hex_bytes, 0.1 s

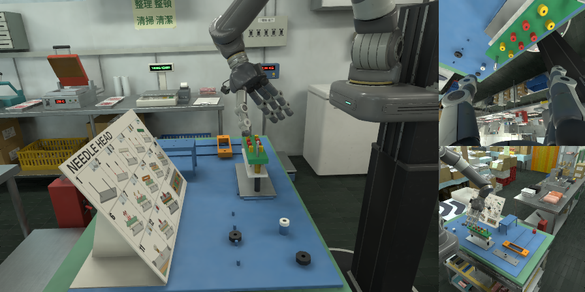R 122 223 792, 36 88 -30, 70 -4 72, 150, tips 0 -86 178, 30 90 180, 0 87 179, -30 92 177. Base. Camera 458, -1 35 94, 100 3 0

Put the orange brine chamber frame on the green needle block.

800800800800800800000800800800800800800800800800800800800800800800
